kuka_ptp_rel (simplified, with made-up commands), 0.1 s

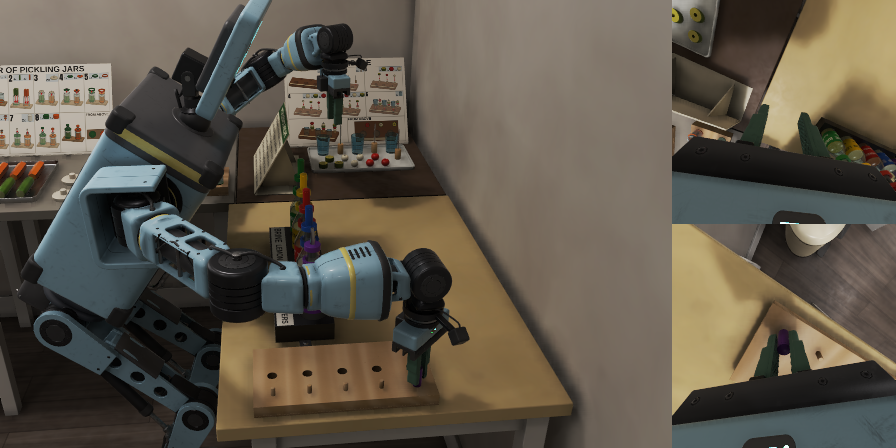R joints 127 53 -94 67 -88 90 -129, 610 -459 49, -1 0 -100, -61 -79 0, 15. L joints 150 62 -83 105 111 -114 69, 450 340 260, 0 -1 -100, 34 -94 1, 42. Torso joints 296. Base. Camera 466 -1449 861, -1 89 -46, 100 1 1

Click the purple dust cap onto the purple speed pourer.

R: PTP_REL {A1 0.32, A2 -0.01, A3 0.09, A4 -0.02, A5 0.03, A6 0.40, A7 -0.01}
R: GRIP(0.2)
